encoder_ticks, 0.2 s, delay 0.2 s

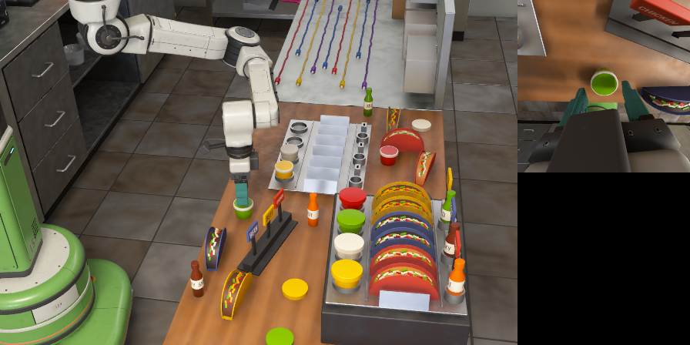R joints -22 73 99 106 -71 -87 -86, 664 -231 892, 0 0 -100, 0 -100 0, 61. Torso joints 458. Base. Camera 725 -1620 1917, -1 82 -57, 100 -2 -4
1798,2882,3170,3259,1235,1060,1065,61,458,0,0,2048

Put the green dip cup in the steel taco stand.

1797,2879,3179,3255,1239,1070,1068,61,458,0,0,2048
